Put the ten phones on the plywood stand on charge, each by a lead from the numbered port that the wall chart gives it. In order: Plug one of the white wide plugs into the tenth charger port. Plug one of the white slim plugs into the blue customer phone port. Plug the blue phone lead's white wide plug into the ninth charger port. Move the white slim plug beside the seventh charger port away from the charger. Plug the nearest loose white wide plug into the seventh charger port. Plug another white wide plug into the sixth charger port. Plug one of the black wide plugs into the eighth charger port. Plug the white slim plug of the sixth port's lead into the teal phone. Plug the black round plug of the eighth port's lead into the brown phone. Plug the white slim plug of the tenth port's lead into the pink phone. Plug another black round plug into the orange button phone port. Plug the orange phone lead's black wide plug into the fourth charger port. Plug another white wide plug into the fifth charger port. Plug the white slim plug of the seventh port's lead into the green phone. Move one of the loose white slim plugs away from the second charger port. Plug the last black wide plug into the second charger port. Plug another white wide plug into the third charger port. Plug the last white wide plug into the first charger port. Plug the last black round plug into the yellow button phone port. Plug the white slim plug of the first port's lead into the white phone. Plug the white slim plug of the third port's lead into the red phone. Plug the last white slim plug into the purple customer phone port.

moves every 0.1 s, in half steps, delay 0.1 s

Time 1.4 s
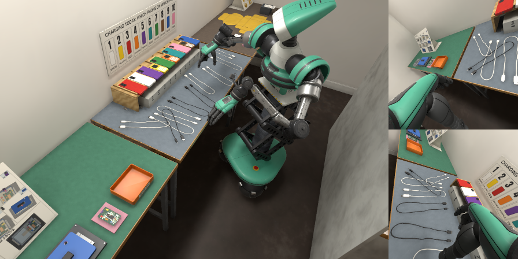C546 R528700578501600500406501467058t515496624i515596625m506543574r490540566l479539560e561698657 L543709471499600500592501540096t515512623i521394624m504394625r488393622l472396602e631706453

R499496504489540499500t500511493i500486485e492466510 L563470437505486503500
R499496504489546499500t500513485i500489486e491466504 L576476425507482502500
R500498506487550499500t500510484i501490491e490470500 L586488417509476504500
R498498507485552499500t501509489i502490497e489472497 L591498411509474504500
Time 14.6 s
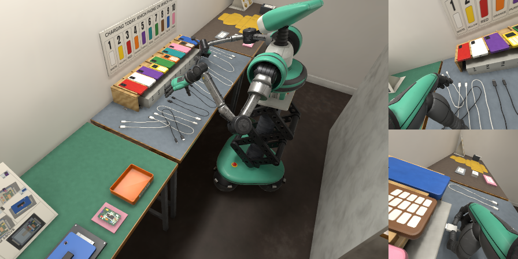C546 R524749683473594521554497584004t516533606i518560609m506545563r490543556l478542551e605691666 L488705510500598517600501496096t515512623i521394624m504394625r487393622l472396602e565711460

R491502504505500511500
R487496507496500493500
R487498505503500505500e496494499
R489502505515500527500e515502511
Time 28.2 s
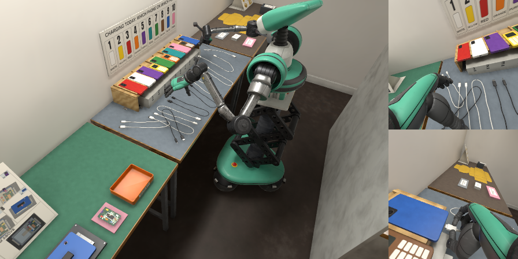C546 R523728695468593520548498587002t517534606i519558608m506546563r490543556l478542550e611681673 L488705510500598517600501496096t515512623i521394624m504394625r487393622l472396602e565711460

R497502503t502508496
R494500501500504500500t502510495i501490494
R492500502500506500500t503512494i502489493
R490500502500508500500t503514493i502487492
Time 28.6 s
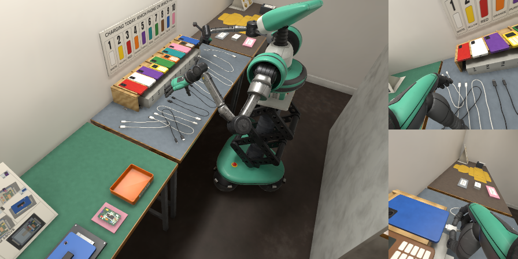C546 R523729695468593521550497587002t517534606i518558608m506546563r490543556l478542550e610681672 L488705510500598517600501496096t515512623i521394624m504394625r487393622l472396602e565711460

R490500502t503515492i502485490
Rt504516492i499484489
hold
Rt506516492
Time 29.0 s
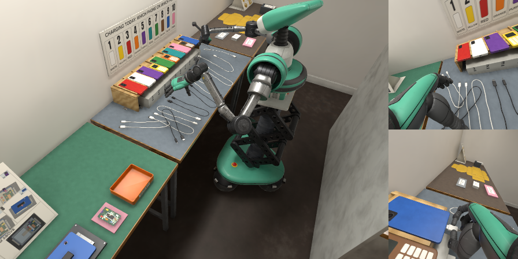C546 R522728696469592522552497585002t515535606i521558608m506546563r490543556l478542550e608681671 L488705510500598517600501496096t515512623i521394624m504394625r487393622l472396602e565711460

Rt506516491i502484489
hold
hold
R495500503
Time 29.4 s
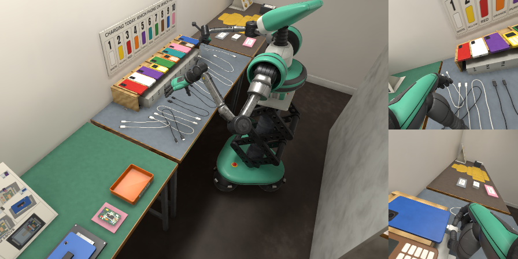C546 R522729695469592522552497585002t516534606i518558608m506546563r490543556l478542550e608681671 L488705510500598517600501496096t515512623i521394624m504394625r487393622l472396602e565711460

hold
R495500503
hold
hold
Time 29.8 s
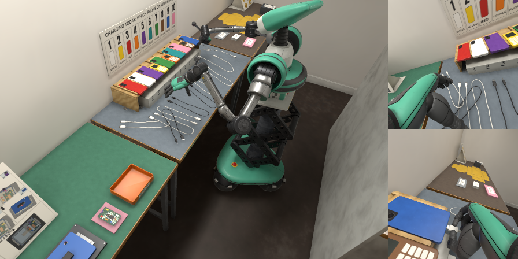C546 R522728696469593522552497585002t516534606i518558608m506546563r490543556l478542550e607681671 L488705510500598517600501496096t515512623i521394624m504394625r487393622l472396602e565711460

R491500504494500491500
R489498507492500483500
R491500504500500500500
R491502504508500517500
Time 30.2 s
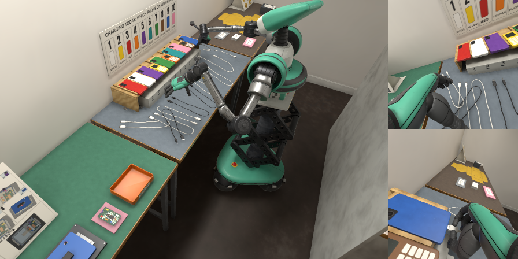C546 R522728696475595519552497585002t516534606i518558608m506546563r490543556l478542550e605681669 L488705510500598517600501496096t515512623i521394624m504394625r487393622l472396602e565711460

R489502507500500500500
R487498507488500478500
R487498505494500491500t507517491i504485490e480488486
R488502503505500513500e510496508
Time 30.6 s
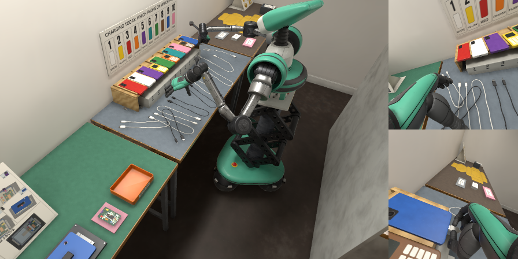C546 R521728696478596517552497585002t515534606i518558608m506546563r490543556l478542550e603681668 L488705510500598517600501496096t515512623i521394624m504394625r487393622l472396602e565711460

R491500504504500507500
R491500506496500491500
R491498504493500489500
hold
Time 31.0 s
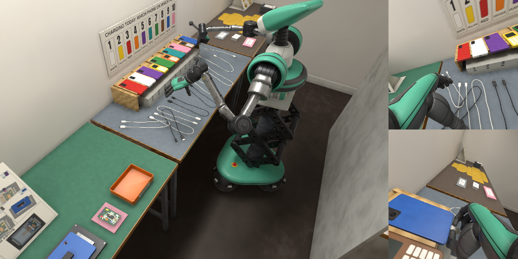C546 R520728696476596518552497585002t518534606i518558608m506546563r490543556l478542550e603680668 L488705510500598517600501496096t515512623i521394624m504394625r487393622l472396602e565711460

hold
hold
R497500503t502509496i502492496
Rt500501500i500499500
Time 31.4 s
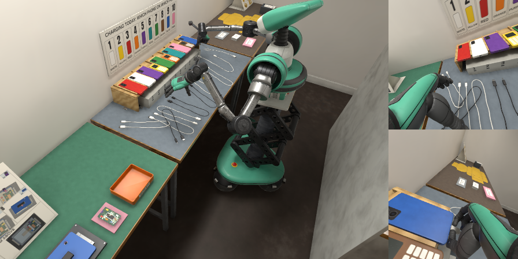C546 R520728696477596517552497585002t518534606i518558608m506546563r490543556l478542550e602680667 L488705510500598517600501496096t515512623i521394624m504394625r487393622l472396602e565711460

R498500500t500499500i500501500
R500502498t500498500i499502500
R503502497500498502500t501497501i500502500
R506504499501494506500t501496502i500503500
